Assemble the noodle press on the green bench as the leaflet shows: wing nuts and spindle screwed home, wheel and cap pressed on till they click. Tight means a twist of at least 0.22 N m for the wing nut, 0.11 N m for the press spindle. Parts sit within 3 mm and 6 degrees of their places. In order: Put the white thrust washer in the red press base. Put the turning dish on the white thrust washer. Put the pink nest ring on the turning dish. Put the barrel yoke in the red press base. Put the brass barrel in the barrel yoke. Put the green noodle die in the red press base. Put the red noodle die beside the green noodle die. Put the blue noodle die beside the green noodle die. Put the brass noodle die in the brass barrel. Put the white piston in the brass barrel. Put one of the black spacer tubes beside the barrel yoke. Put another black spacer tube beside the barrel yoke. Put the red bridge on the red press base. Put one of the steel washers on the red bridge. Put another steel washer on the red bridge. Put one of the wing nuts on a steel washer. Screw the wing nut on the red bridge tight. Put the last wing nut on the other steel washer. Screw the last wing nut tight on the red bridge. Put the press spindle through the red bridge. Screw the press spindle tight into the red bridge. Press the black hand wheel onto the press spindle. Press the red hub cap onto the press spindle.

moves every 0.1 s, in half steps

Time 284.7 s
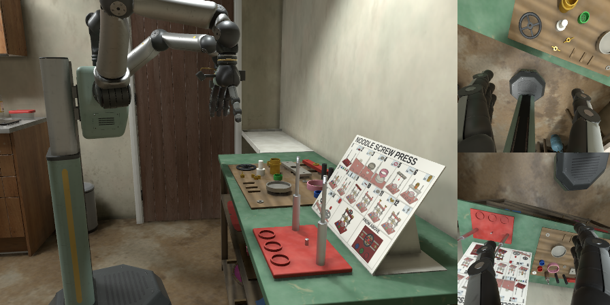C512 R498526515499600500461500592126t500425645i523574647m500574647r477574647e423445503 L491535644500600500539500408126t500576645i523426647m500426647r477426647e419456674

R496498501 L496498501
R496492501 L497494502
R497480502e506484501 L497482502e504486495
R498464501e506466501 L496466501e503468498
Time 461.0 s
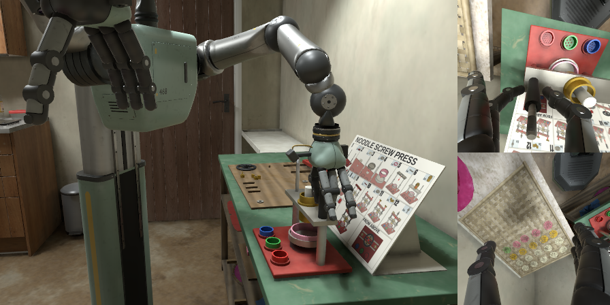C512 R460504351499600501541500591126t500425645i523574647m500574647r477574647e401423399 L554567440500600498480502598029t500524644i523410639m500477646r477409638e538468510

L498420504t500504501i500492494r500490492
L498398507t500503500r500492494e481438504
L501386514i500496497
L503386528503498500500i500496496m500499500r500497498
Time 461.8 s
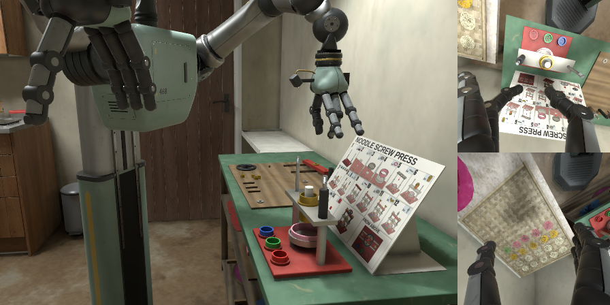C512 R460504351499600501541499591126t500425645i523574647m500574647r477574647e401423398 L557527455501600500475501597036t500527645i523403634m500474647r477399630e535440528

L518480614501488502500e526482598
L521498617501486502500e526494601
L521512617501484502500r500498498e523504600
L519522616501482502500e519512598
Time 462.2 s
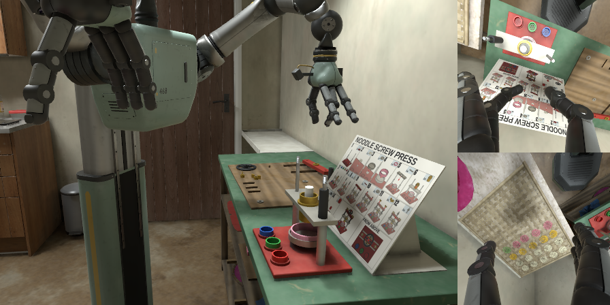C512 R460504351499600501541500591126t500425645i523574647m500574647r477574647e401423398 L561526480500600500465500593036t500527645i523402633m500474647r477399631e541437552

L521528614500482500500e517518595
L521532614502480499500e511522594
L520536613500480500500e506526588
L523538613501480502500e502528589
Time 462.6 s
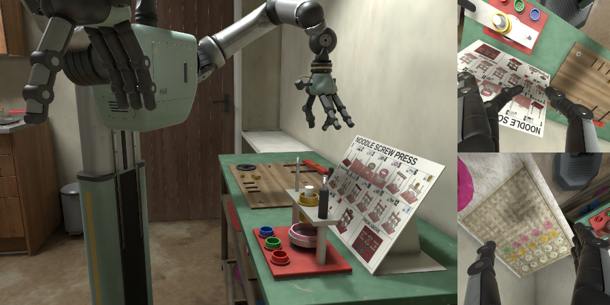C512 R460504351499600501541500591126t500425645i523574647m500574647r477574647e401423398 L566533505500600499451501587036t500527645i523402633m500474647r477399631e543442574

L523540610501480502500e496530585
L522542609502480499500
L525542609502480499500
L525542609500480500500
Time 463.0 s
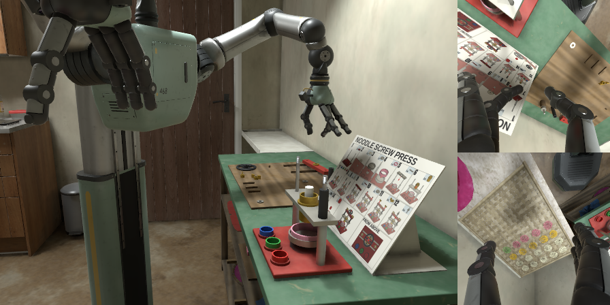C512 R460504351499600501541500591126t500425645i523574647m500574647r477574647e401423398 L572542529500600500438500579036t500527645i523402633m500474647r477399631e541450594

L527544610500480500500
L529546608502482499500
L531546604502482499500
L533548600500482500500
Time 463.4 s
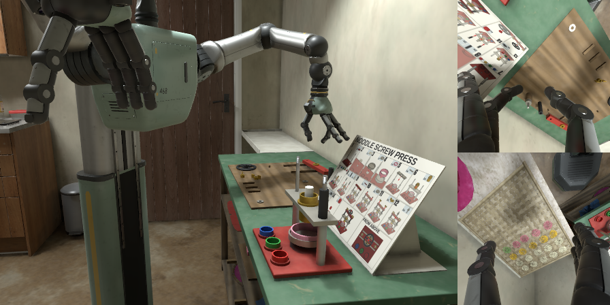C512 R460504352499600501541500591126t500425645i523574647m500574647r477574647e401423398 L579552552500600500427500569036t500527645i523402633m500474647r477399631e537460609

L537550600500484500500
L539552598502486499500
L544554592502488499500
L549556588502490499500e501542512
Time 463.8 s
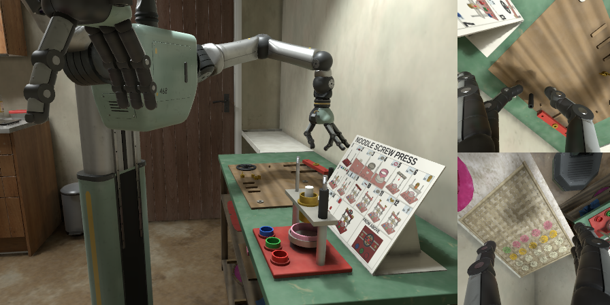C512 R460504352499600501541500591126t500425645i523574647m500574647r477574647e401423398 L588564574499600499420500560036t500527645i523402633m500474647r477399631e534469617

L553558588502492499500e508548504
L554558582500494497500e516542491
L552556573500496497500e521538482
L548548561e523538478
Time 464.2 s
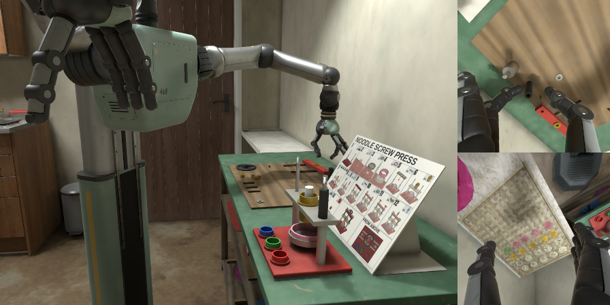C512 R460504352499600501541500591126t500425645i523574647m500574647r477574647e401423398 L601578592499600500417499556036t500527645i523402633m500474647r477399631e536479616

L540540547e524530472
L531532534
L521518522
L512512513
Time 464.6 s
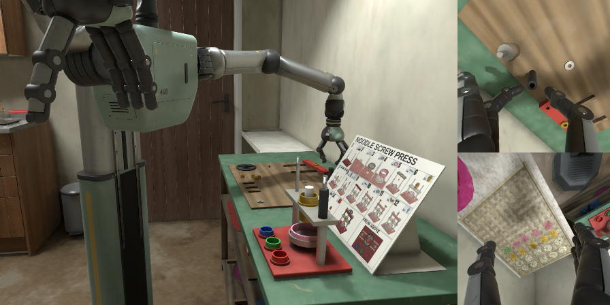C512 R460504352499600501541500591126t500425645i523574647m500574647r477574647e401423399 L608585600500600500417500556036t500527645i523402633m500474647r477399631e541484611

hold
hold
hold
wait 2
L498498501
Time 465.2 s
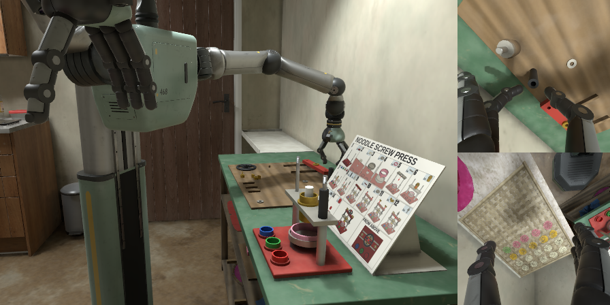C512 R460504352499600501541500591126t500425645i523574647m500574647r477574647e401423399 L609586601500600500417500556036t500527645i523402633m500474647r477399631e541484611

hold
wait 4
L499498498
L498498497
hold
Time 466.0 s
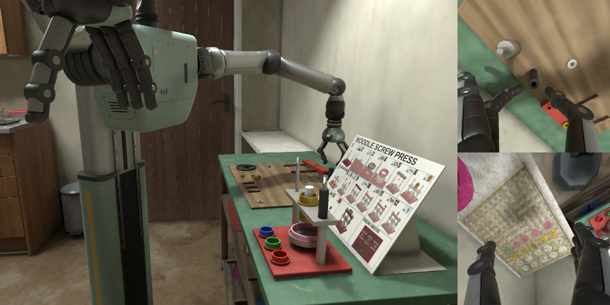C512 R460504352499600501541500591126t500425645i523574647m500574647r477574647e401423399 L609586600500600500417500556036t500527645i523402633m500474647r477399631e541484611

hold
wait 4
L497522500
L499546498
L497556500e512538486
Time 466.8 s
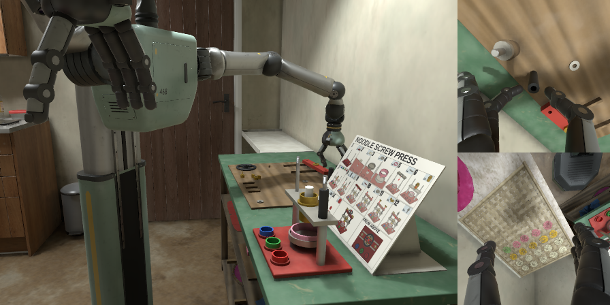C512 R460504352499600501541500591126t500425645i523574647m500574647r477574647e401423399 L609591600500600500417500556036t500527645i523402633m500474647r477399631e542487609

L498552501t500498500m500502500r500498498e506542488
L497540502t500495500m500505500
L497522500t500491500m500508500
L499508498t500489500m500510500
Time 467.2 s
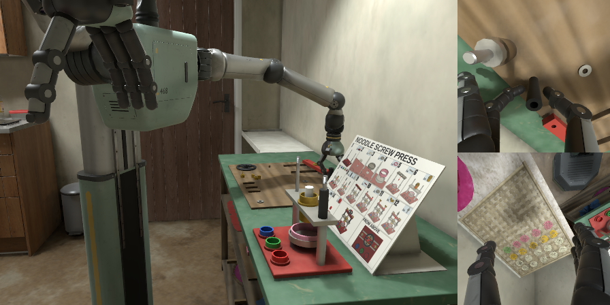C512 R460504352499600501541500591126t500425645i523574647m500574647r477574647e401423398 L609600600500600500417500556030t500525645i523402633m500477647r477400631e543493607

Lt500496499i500496496m500506498r500498498
Lt500499500i500495496m500501500
Lt500495498i500496496m500507497
Lt500489496i500499499m500516494r500501501
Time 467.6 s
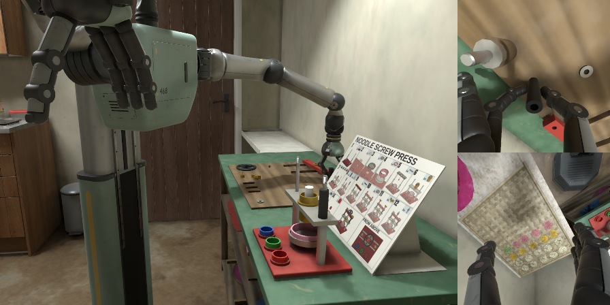C512 R460504352499600501541500591126t500425645i523574647m500574647r477574647e401423398 L609601600500600500417500556020t500520645i523401633m500482646r477400632e543493607

Lt500483493i500504503m500524489r500504503
Li500505504m500523490r500506505
Lt500485494i500505504r500507505
Li500503502r500507505
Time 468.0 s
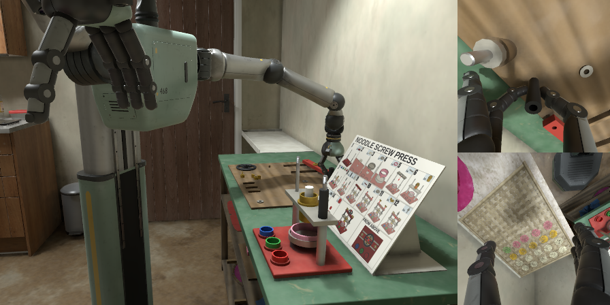C512 R460504352499600501541500591126t500425645i523574647m500574647r477574647e401423398 L609601600500600500417500556016t500517644i523407638m500484646r477405635e543493607

Li500502502
Lt500490497i500502501m500515495r500506504
Lt500494498i500502501m500509497r500505503
L497494500
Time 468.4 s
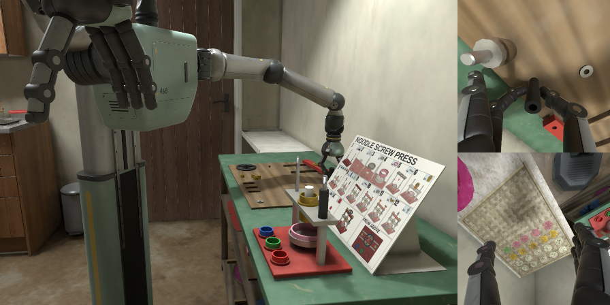C512 R460504352499600501541500591126t500425645i523574647m500574647r477574647e401423398 L609601600500600500417500556016t500518644i523413641m500484646r477413641e543493607

L497476500r500503501
L496454498t500494498r500503501
L489434488m500511496r500503502
L479424476r500505502
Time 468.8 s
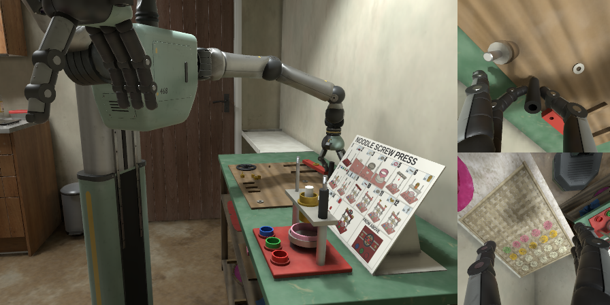C512 R460504352499600501541500591126t500425645i523574647m500574647r477574647e401423398 L608592599500600500417500556017t500518644i523416643m500483646r477417643e541489611

L464422455t500493498m500512496r500504502
L449424436t500492497m500514495r500502501
L442428423t500490496m500516493r500502501e483474518
L442434419t500488495m500518492e490464507
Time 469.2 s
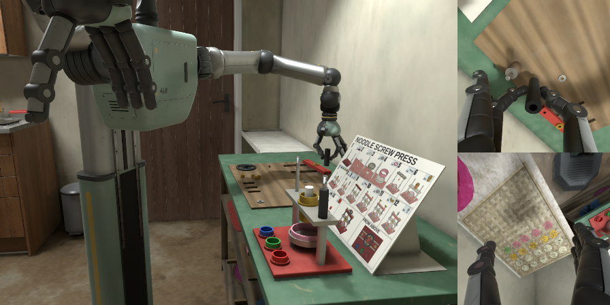C512 R460504352499600501541500591126t500425645i523574647m500574647r477574647e401423398 L599576587501600500417501556016t500518644i523416643m500484646r477420645e535483618

L440438417500498503500t500487495m500520491r500501500e496464501
L440442417t500485494m500522490r500501500e503462490
L442444413e508460484
L443446410e512458476
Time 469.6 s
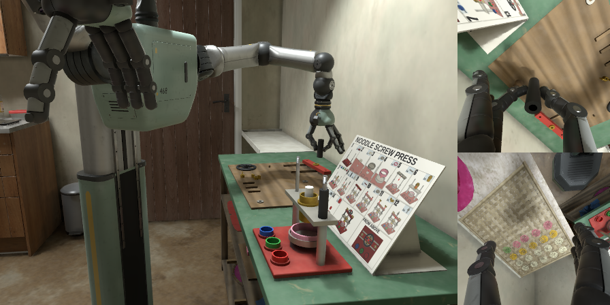C512 R460504352499600501541500591126t500425645i523574647m500574647r477574647e401423398 L586563568501600500417500556015t500517644i523416643m500484646r477422645e535474617

L443450408m500523490e516450465
L445452406e520450457
L448456404e523450448
L449460403t500488495m500519492e523446438
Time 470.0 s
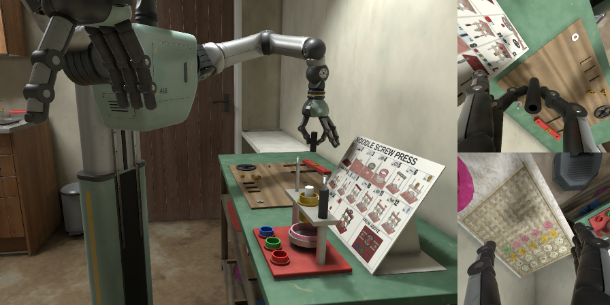C512 R460504352499600501541500591126t500425645i523574647m500574647r477574647e401423398 L574552547500600500417500555015t500517644i523416643m500484646r477422645e539464609

L451462399t500486495m500521491e524450432
L453464398500498500500t500486494m500523490e525460426
L456470398t500487495m500520491e526468421
L456472395t500489496m500518493e518458411
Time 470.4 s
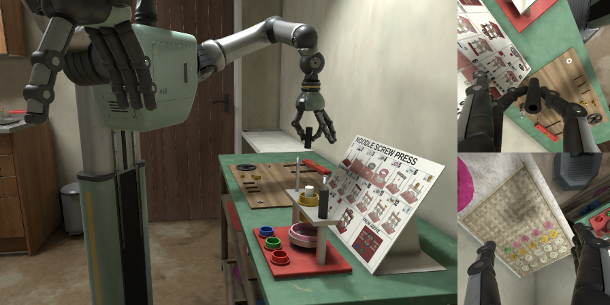C512 R460504351499600501541500591126t500425645i523574647m500574647r477574647e401423398 L565546527501600501416500555015t500517644i523416643m500484646r477422645e544454592

L457474397t500494498m500511496r500501500e509452406
L459474398e506464408
L463478408m500510496e506478415
L469482418r500499500e504486425
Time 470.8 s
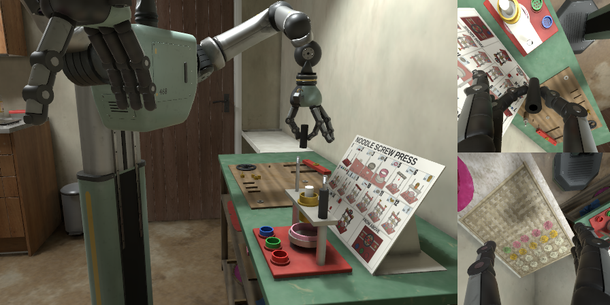C512 R460504351499600501541500591126t500425645i523574647m500574647r477574647e401423398 L555540502500600501416500555016t500518645i523416643m500484646r477424645e545446572

L475486434e503492438
L479492448e501496452
L485496466
L491500482
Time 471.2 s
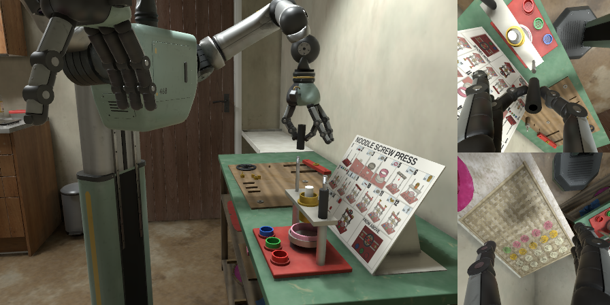C512 R460504351499600501541500591126t500425645i523574647m500574647r477574647e401423398 L551538490500600501416499555017t500518645i523416643m500484646r477422645e545444560

hold
L498498501497500500500
hold
hold
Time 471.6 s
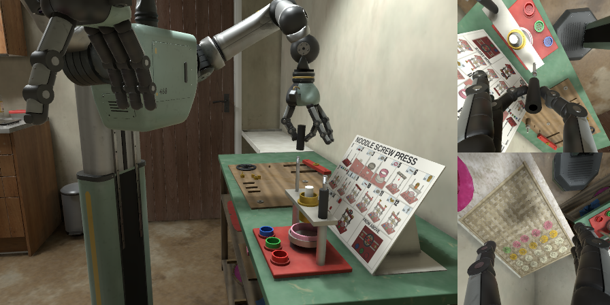C512 R460504351499600501541500591126t500425645i523574647m500574647r477574647e401423398 L550538488500600500416500555017t500518645i523416643m500484646r477422645e546445560

hold
hold
hold
L499500506
hold
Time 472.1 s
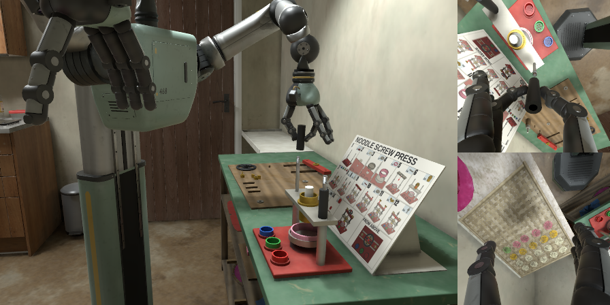C512 R460504351499600501541500591126t500425645i523574647m500574647r477574647e401423398 L550538488500600500416500555017t500518645i523416643m500484646r477422645e546445560

hold
L500498503
hold
hold
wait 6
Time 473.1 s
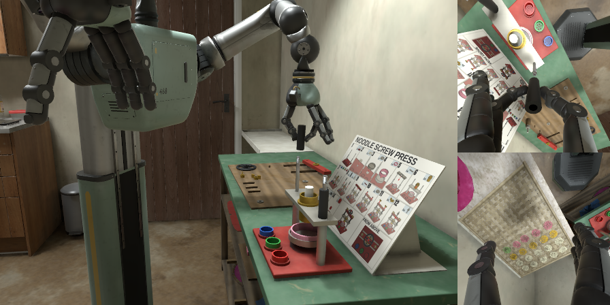C512 R460504351499600501541500591126t500425645i523574647m500574647r477574647e401423398 L550538488500600500416500555017t500518645i523416643m500484646r477422645e546445560

L494504502499500496500
L490508500497500492500
L487512500496500491500
L488512501494500489500
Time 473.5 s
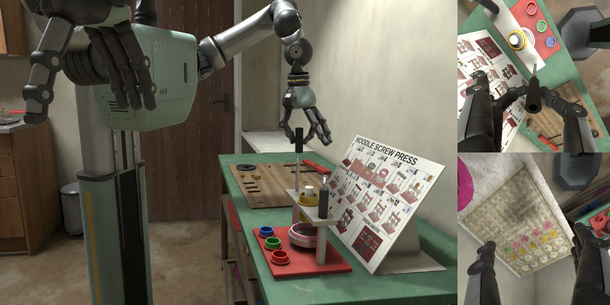C512 R460504351499600501541500591126t500425645i523574647m500574647r477574647e401423398 L549540488505600498416505555017t500518645i523416643m500484646r477422645e546445560

L488512501496500491500
L491510502495500494500
L494510502
L497510502499500498500
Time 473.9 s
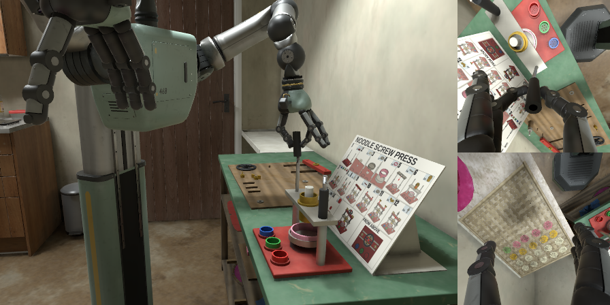C512 R460504351499600501541500591126t500425645i523574647m500574647r477574647e401423398 L547543488510599495417511555017t500518645i523416643m500484646r477422645e547446561

L501506502
L503504500m500511496
L504504499t500491497m500513495
L504504499502500503500t500489496m500516494
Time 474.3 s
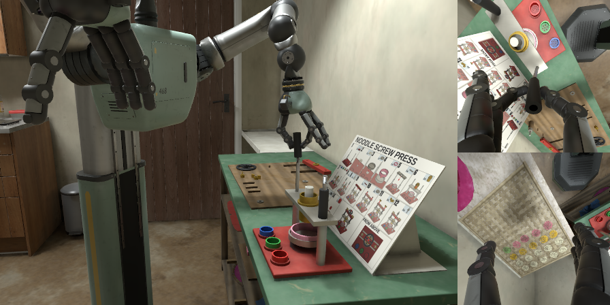C512 R460504351499600501541500591126t500425645i523574647m500574647r477574647e401423398 L548544487510599495417511554016t500518644i523416643m500484646r477422645e547447560

L504506499507500510500m500517494
L503504500508500514500
L501500502504500509500
hold
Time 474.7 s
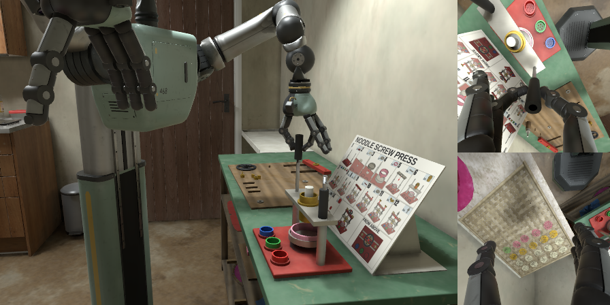C512 R460504351499600501541500591126t500425645i523574647m500574647r477574647e401423398 L548545487502600500416502555016t500518644i523416643m500484646r477422645e547448557

Lt500494498m500509497r500501500
hold
L500502503
L500520503m500510496r500499500e503506490
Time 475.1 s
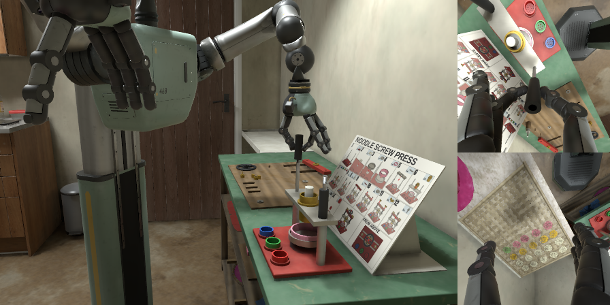C512 R460504351499600501541500591126t500425645i523574647m500574647r477574647e401423398 L548545487503600499416503555017t500518645i523416643m500484646r477423645e547448557

L498538504
L498548504
L500554503t500493497m500511496
L500554503t500493498m500510497
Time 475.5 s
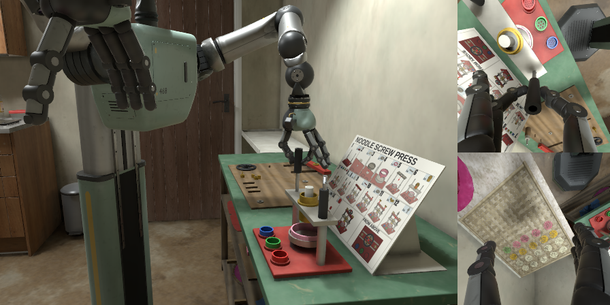C512 R460504351499600501541500591126t500425645i523574647m500574647r477574647e401423398 L548555487502600500416502555016t500518645i523416643m500484646r477422645e550453555

L498552504t500494498i500496498m500508497
L498550504t500498499i500499499m500503499e508526484
L498546504t500501500i500501500m500500499
L498534504i500501501m500499500
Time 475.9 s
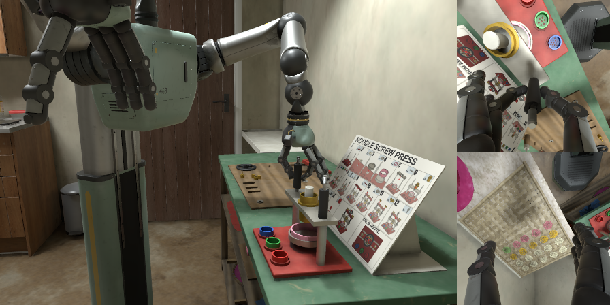C512 R460504351499600501541500591126t500425645i523574647m500574647r477574647e401423398 L548567487502600500416502555019t500519645i523416643m500482646r477422645e552459553

L498522504t500501500
L500510503t500502500
Lt500504500i500498499m500497500r500495498
Lt500506500i500492495m500494500r500489494
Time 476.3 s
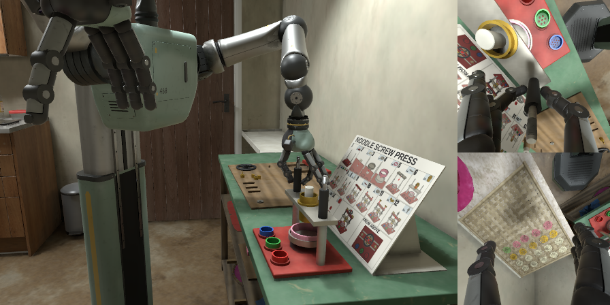C512 R460504351499600501541500591126t500425645i523574647m500574647r477574647e401423398 L548569487503600499416502555023t500521645i523414642m500481646r477420644e552461552

Li500488491m500495500r500486492
Li500492494r500484489
L500494503i500489491r500487491
L500474503i500489491r500490492
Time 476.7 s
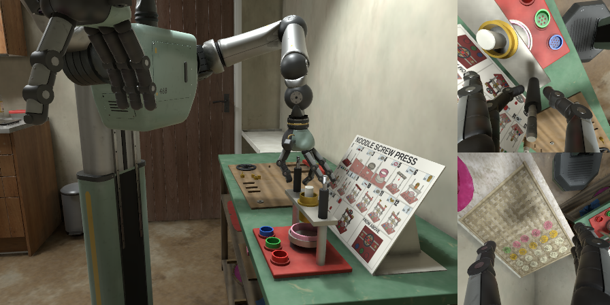C512 R460504351499600501541500591126t500425645i523574647m500574647r477574647e401423398 L548569487502600500416502555031t500525645i523406636m500477646r477402633e552461552

L500450503r500494495
L498430504i500493494
L501424512e483454520
L513446538r500499499
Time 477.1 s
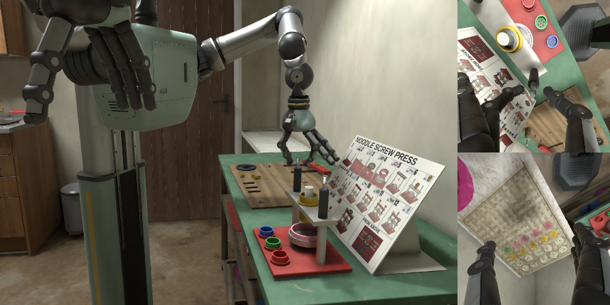C512 R460504351499600501541500591126t500425645i523574647m500574647r477574647e401423398 L549554488503600499416503555031t500525645i523398630m500476646r477398630e550453556

L525474566501504502500i500499499
L537504592502510503500
L545522606501518504500e498516587
L544532612501528504500e492516589
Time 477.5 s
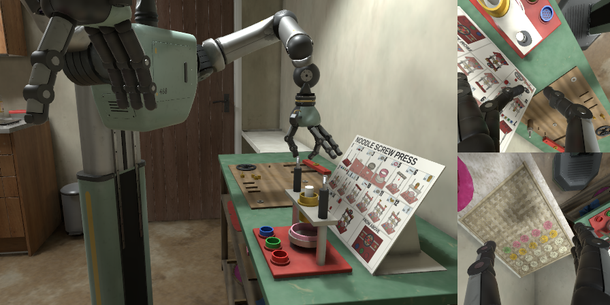C512 R460504351499600501541500591126t500425645i523574647m500574647r477574647e401423398 L558556509500600500423500563031t500525645i523397629m500476646r477398629e549454574

L542534609501536502500e489522586
L541534607500546500500e489542588
L541534607500552500500
L543534610500558500500
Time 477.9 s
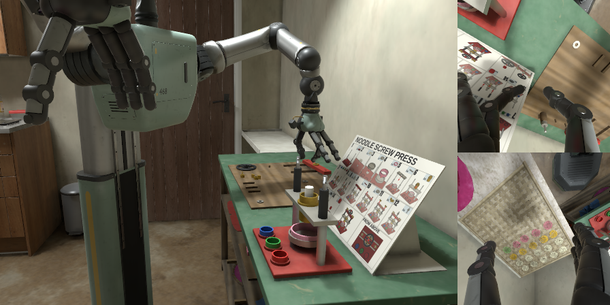C512 R460504351499600501541500591126t500425645i523574647m500574647r477574647e401423398 L567564532500600500450500587031t500525645i523397629m500476646r477398629e546461594

L543534608500562500500e477544572
L541534604500564500500e477544562
L538532597502564499500e476542555
L528522574502550499500e482532539
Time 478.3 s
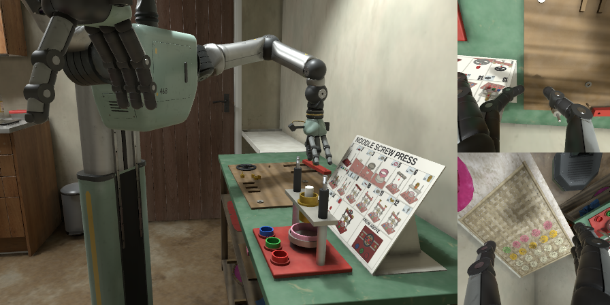C512 R460504352499600501541500591126t500425645i523574647m500574647r477574647e401423398 L576570552500600500489500599031t500525645i523397629m500476646r477398629e540470610

L517514550500534500500
L508506524502518499500
L502500506502506499500
hold
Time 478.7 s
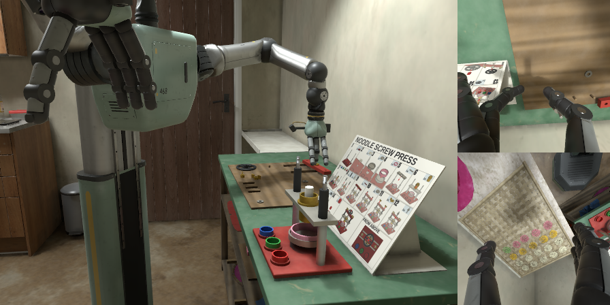C512 R460504352499600501541500591126t500425645i523574647m500574647r477574647e401423398 L579573559500600500506500600031t500525645i523397629m500476646r477398629e538472613

hold
hold
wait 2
L499498498
hold
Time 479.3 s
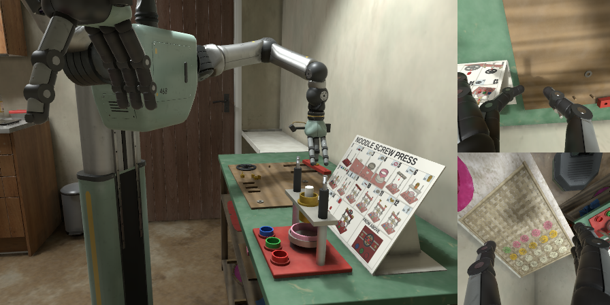C512 R460504352499600501541500591126t500425645i523574647m500574647r477574647e401423398 L579572558500600500506500600031t500525645i523397629m500476646r477398629e538472613

hold
hold
B498504498
B492514493
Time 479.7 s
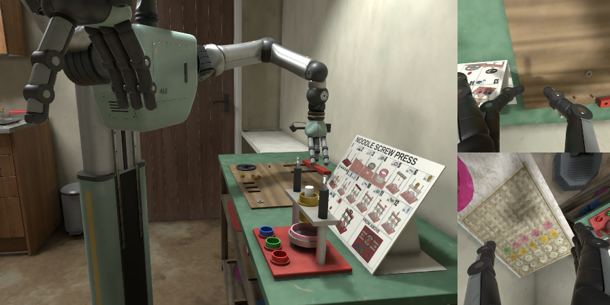C512 R460504352499600501541500591126t500425645i523574647m500574647r477574647e401423399 L579572558500600501506499600031t500525645i523397629m500476646r477398629e538472613

B484527486
B477538481
B474544478
L497500510 B474543478
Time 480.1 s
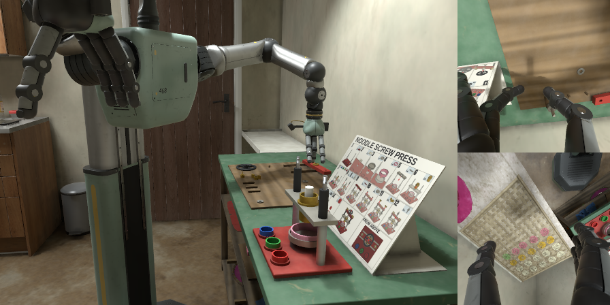C512 R449504368499600501546500589126t500425645i523574647m500574647r477574647e392423418 L579572568500600500511500599031t500525645i523397629m500476646r477398629e541472625

B478537482
B485526487
B494511494
hold
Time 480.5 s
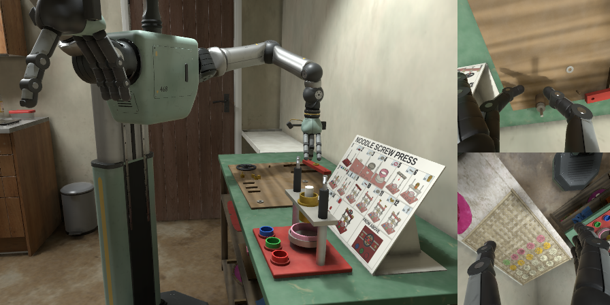C512 R442503383499600500549500587126t500425645i523574647m500574647r477574647e388423433 L580573577500600500515500599031t500525645i523397629m500476646r477398629e545472633

hold
hold
hold
hold
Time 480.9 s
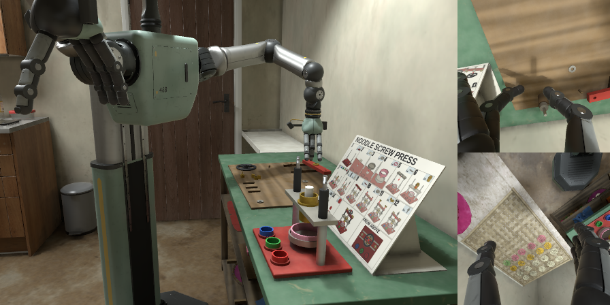C512 R442504380499600501549499587126t500425645i523574647m500574647r477574647e387423433 L579572574500600501515499599031t500525645i523397629m500476646r477398629e544472633

hold
hold
hold
hold
